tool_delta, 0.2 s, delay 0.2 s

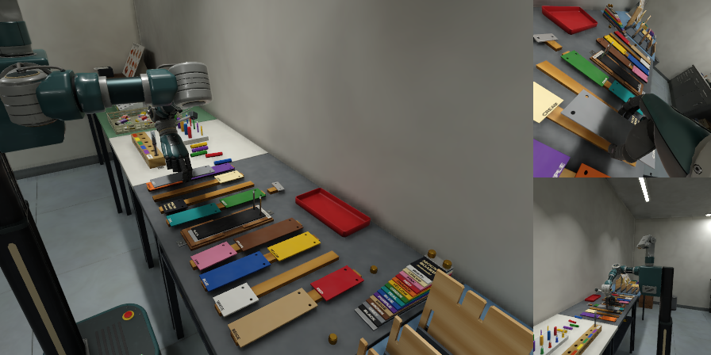R -283 518 984, 0 100 -1, 52 -1 -86, 56, tips 15 11 125, 24 82 126, 6 82 126, -9 40 63, -22 39 58. Base. Camera 598, 0 47 88, 100 0 0

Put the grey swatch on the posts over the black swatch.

R512586470500500500497t500502500i500499500m500500500r500500500l500500500 B500500500
